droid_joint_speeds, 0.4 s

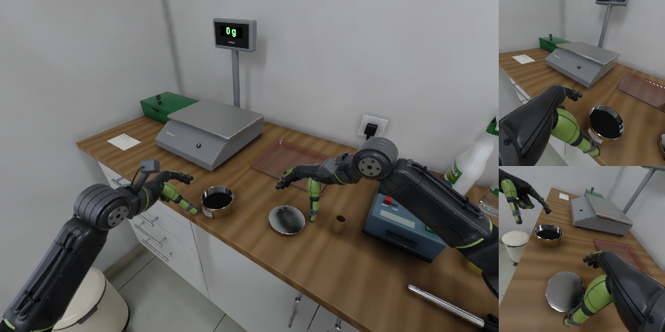R joints 42 55 -32 113 72 -71 27, 478 -203 66, -8 30 -95, 94 34 3, 96, tips 15 -16 121, 21 110 122, 4 111 123, -12 111 120, -28 108 100. L joints 36 26 -29 112 35 -69 67, 546 59 72, 16 -68 -71, -98 -17 -5, 96, tips 15 12 123, 23 -106 124, 6 -106 125, -10 -40 66, -21 -39 60. Torso joints 405. Camera 108 -17 487, 78 -14 -61, -18 -98 0

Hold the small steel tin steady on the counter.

[0.00, 0.00, 0.00, 0.00, 0.00, 0.00, 0.00, 0.00, 0.000, 0.000, 0.000, 0.000, 0.000, 0.000, 0.000, 0.000, 0.000, 0.000, 0.000, 0.000, 0.002, -0.004, 0.002, -0.01, -0.01, -0.01, 0.00, -0.01, 0.01, 0.00, 0.00, 0.000, 0.000, 0.000, 0.000, 0.000, 0.000, 0.000, 0.000, 0.000, 0.000, 0.000, 0.000, 0.000, 0.000, 0.000, 0.000]
